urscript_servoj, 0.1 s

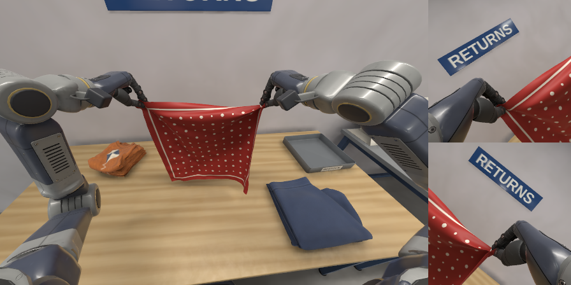R joints 56 94 -50 114 61 -70 43, 522 -155 1283, 56 16 -81, 78 22 59, 0, tips 17 40 124, 24 47 125, 6 47 125, -10 43 56, -22 42 51. L joints 34 69 -15 112 48 -97 14, 522 214 1281, 55 -21 -81, -79 19 -59, 0, tips 14 -40 124, 24 -48 125, 6 -47 125, -10 -43 56, -22 -42 51. Torso joints 594. Base. Head 0 40. Camera 119 0 1465, 76 0 -65, 0 -100 0
servoj([0.9778, 1.6464, -0.8685, 1.9920, 1.0707, -1.2295, 0.7526]) # right
rq_move(255) # right
set_thumb([0.017, 0.040, 0.124]) # right
set_index([0.024, 0.047, 0.125]) # right
set_middle([0.006, 0.047, 0.125]) # right
set_ring([-0.010, 0.043, 0.056]) # right
set_little([-0.022, 0.042, 0.051]) # right
servoj([0.5953, 1.2112, -0.2644, 1.9487, 0.8357, -1.6892, 0.2359]) # left
rq_move(255) # left
set_thumb([0.014, -0.040, 0.124]) # left
set_index([0.024, -0.048, 0.125]) # left
set_middle([0.006, -0.047, 0.125]) # left
set_ring([-0.010, -0.043, 0.056]) # left
set_little([-0.022, -0.042, 0.051]) # left
set_torso([0.594])
set_base([0.000, 0.000, 0.0000])
set_head([-0.0013, 0.7006])

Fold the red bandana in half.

servoj([0.9811, 1.6487, -0.8643, 1.9961, 1.0743, -1.2323, 0.7539]) # right
rq_move(254) # right
set_thumb([0.021, 0.081, 0.101]) # right
set_index([0.017, 0.028, 0.114]) # right
set_middle([0.003, 0.027, 0.111]) # right
set_ring([-0.010, 0.044, 0.056]) # right
set_little([-0.021, 0.042, 0.051]) # right
servoj([0.5965, 1.2134, -0.2619, 1.9533, 0.8387, -1.6930, 0.2371]) # left
set_thumb([0.021, -0.081, 0.101]) # left
set_index([0.017, -0.028, 0.114]) # left
set_middle([0.003, -0.027, 0.112]) # left
set_ring([-0.011, -0.042, 0.056]) # left
set_little([-0.021, -0.041, 0.051]) # left
set_base([-0.004, -0.001, 0.0046])
